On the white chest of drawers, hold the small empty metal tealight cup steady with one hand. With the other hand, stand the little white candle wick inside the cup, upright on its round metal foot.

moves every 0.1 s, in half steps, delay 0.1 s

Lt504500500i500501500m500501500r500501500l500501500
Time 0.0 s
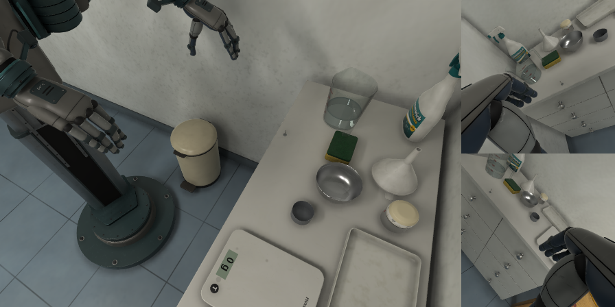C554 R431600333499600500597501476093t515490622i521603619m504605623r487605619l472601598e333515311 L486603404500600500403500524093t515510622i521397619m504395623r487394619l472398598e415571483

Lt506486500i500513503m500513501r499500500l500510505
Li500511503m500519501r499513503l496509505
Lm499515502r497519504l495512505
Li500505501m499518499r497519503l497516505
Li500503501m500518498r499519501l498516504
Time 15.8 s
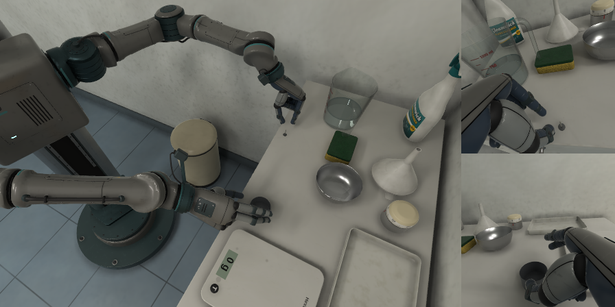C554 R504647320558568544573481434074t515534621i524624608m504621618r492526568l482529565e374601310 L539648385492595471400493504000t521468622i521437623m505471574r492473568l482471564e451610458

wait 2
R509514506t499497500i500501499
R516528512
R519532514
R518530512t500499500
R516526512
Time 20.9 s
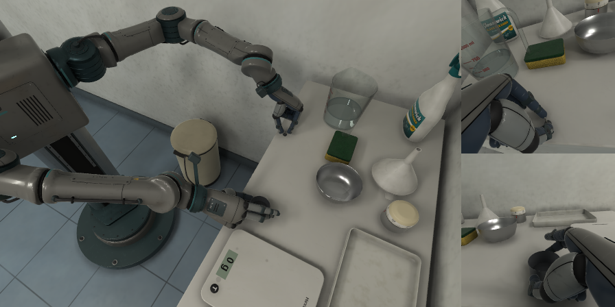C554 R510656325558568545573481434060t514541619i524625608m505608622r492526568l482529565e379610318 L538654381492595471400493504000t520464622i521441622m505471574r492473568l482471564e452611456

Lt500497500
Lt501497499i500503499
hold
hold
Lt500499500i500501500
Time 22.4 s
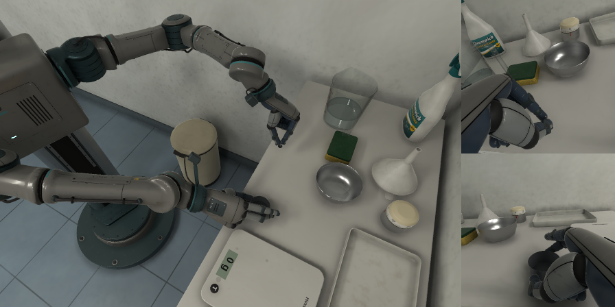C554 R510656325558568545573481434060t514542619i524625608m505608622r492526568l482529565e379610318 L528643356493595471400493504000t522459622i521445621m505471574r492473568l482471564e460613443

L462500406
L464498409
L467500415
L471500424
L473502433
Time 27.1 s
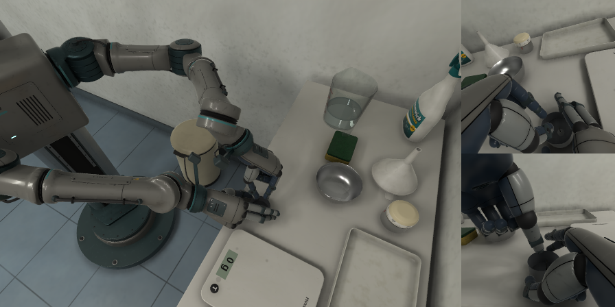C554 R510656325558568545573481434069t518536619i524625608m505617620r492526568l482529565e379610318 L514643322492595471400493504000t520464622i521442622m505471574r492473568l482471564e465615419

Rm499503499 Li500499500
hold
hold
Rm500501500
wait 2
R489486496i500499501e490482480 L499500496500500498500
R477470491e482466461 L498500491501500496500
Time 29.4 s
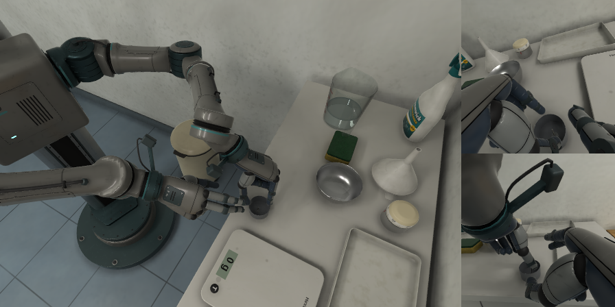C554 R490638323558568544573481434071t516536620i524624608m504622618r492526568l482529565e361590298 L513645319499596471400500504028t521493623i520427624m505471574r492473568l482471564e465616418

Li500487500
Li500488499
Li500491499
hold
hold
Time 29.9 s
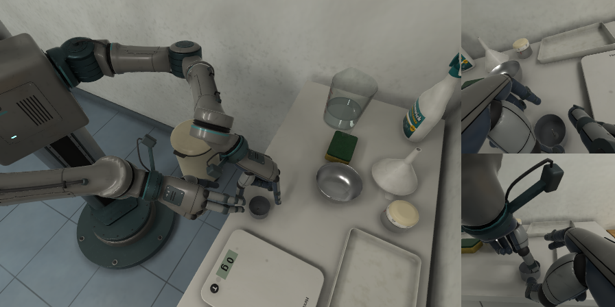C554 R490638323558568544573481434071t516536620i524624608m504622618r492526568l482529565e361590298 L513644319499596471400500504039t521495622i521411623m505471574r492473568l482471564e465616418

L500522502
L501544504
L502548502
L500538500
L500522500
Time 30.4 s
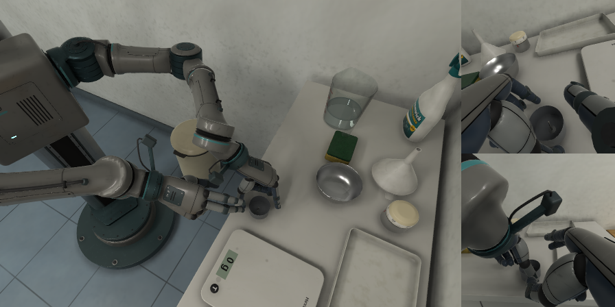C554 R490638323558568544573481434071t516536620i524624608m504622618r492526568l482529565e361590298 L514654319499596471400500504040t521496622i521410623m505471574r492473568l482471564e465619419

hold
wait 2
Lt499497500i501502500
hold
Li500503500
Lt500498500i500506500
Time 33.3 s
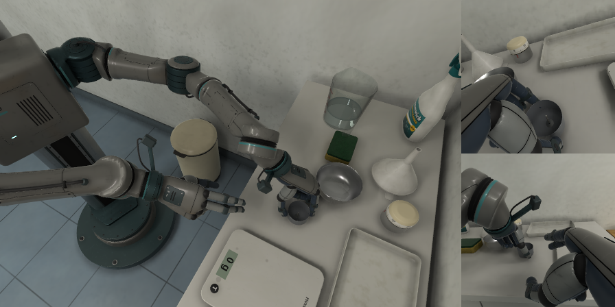C554 R490638323558568544573481434071t516536620i524624608m504622618r492526568l482529565e361590298 L537654315499596471400500504025t523486622i521421624m505471574r492473568l482471564e464619404

Lt501504500i500499500
Lt502504500i499500500
Lt502504500
Lt500504500i500497500
Lt498503500i500495500
Lt497503500
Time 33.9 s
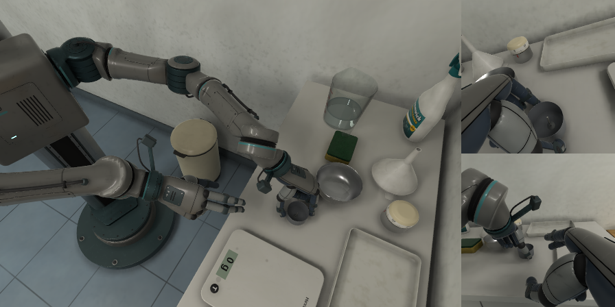C554 R490638323558568544573481434071t516536620i524624608m504622618r492526568l482529565e361590298 L537654315499596471400500504031t524491622i521419624m505471574r492473568l482471564e464619404

Lt498503500i500496500
Lt498503500i500496500
Li500496500
Li500496500
Lt500501500
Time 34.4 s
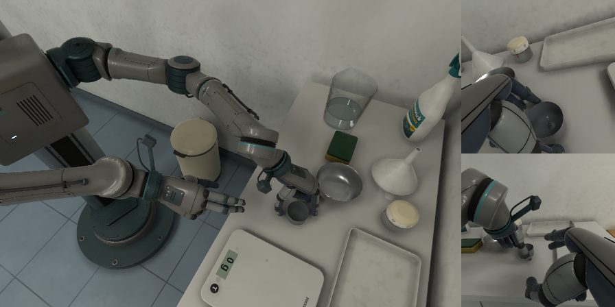C554 R490638323558568544573481434071t516536620i524624608m504622618r492526568l482529565e361590298 L537654315499596471400500504038t521495622i521412623m505471574r492473568l482471564e464619404

hold
L500496500
L500482500
L498466502
L490450508
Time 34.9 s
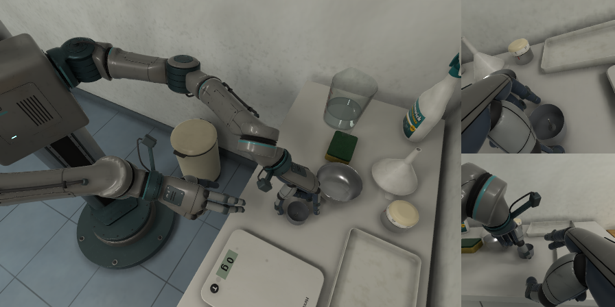C554 R490638323558568544573481434071t516536620i524624608m504622618r492526568l482529565e361590298 L537651315499596471400500504040t521496622i521410623m505471574r492473568l482471564e465618404

L481440514
L471444522e503488533
L462452527
L462462527
L464470523
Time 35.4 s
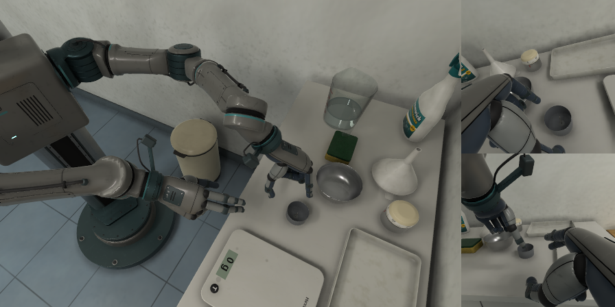C554 R490638323558568545573481434071t516536620i524624608m504622618r492526568l482529565e361590298 L528636322500596471400501504040t521496622i521410623m505471574r492473568l482471564e466614413

L479484512
hold
hold
L500500500
hold
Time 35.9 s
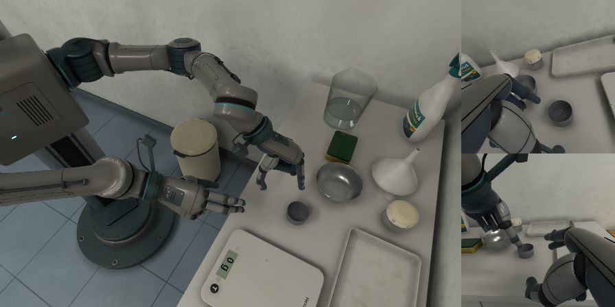C554 R490638323558568544573481434071t516536620i524624608m504622618r492526568l482529565e361590298 L526634323499596471400500504040t521496622i521410623m505471574r492473568l482471564e466613416

hold
hold
hold
hold
hold
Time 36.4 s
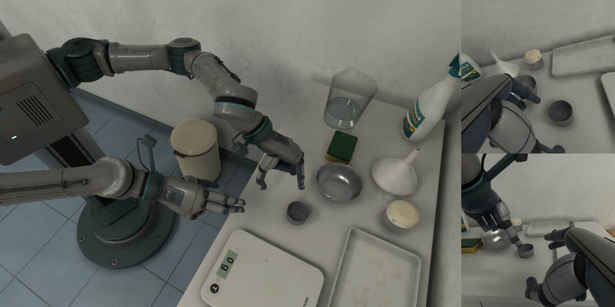C554 R490638323558568544573481434071t516536620i524624608m504622618r492526568l482529565e361590298 L526634323499596471400500504040t521496622i521410623m505471574r492473568l482471564e466613416

hold
hold
hold
hold
hold
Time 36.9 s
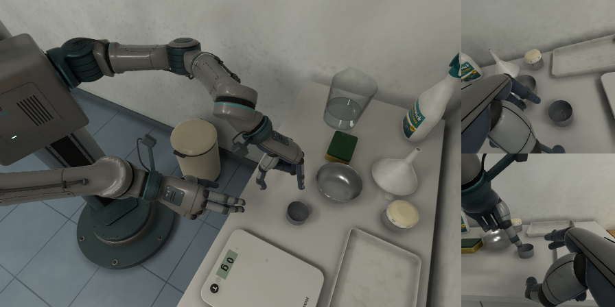C554 R490638323558568544573481434071t517536620i524624608m504622618r492526568l482529565e361590298 L525634323499596471400500504040t521496622i521410623m505471574r492473568l482471564e466613416

done
